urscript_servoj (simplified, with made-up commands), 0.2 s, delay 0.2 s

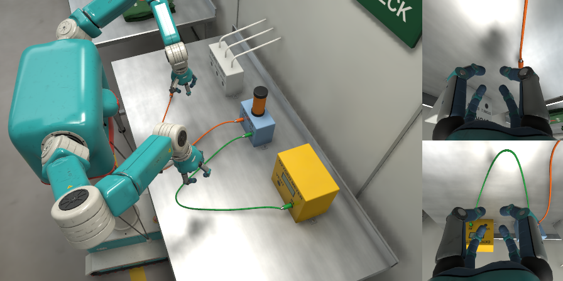R joints 132 91 -122 132 99 -63 5, 386 -315 222, 29 4 -96, 56 81 20, 38, tips 0 -25 123, 26 0 123, 0 26 123, -26 0 123. L joints 111 45 -109 112 -81 67 -84, 416 156 113, 10 17 -98, -96 -22 -14, 38, tips 0 26 123, 26 0 123, 0 -26 123, -26 0 123. Torso joints 460. Base. Camera 327 -851 1107, 11 58 -80, 98 -20 -1
right: servoj([2.3077, 1.5844, -2.1375, 2.3049, 1.7311, -1.1016, 0.0848])
right: rq_move(179)
right: set_thumb([0.000, -0.025, 0.123])
right: set_index([0.026, 0.000, 0.123])
right: set_middle([0.000, 0.026, 0.123])
right: set_ring([-0.026, 0.000, 0.123])
left: servoj([1.9446, 0.7822, -1.8946, 1.9593, -1.4154, 1.1731, -1.4595])
left: rq_move(178)
left: set_thumb([0.000, 0.026, 0.123])
left: set_index([0.026, 0.000, 0.123])
left: set_middle([0.000, -0.026, 0.123])
left: set_ring([-0.026, 0.000, 0.123])
set_torso([0.460])
set_base([0.000, 0.000, 0.0000])

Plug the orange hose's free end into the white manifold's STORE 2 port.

left: servoj([1.9081, 0.9832, -1.9680, 2.1887, -1.4899, 1.1097, -1.1566])
left: rq_move(177)
left: set_index([0.027, 0.000, 0.123])
set_base([0.000, 0.000, -0.0004])
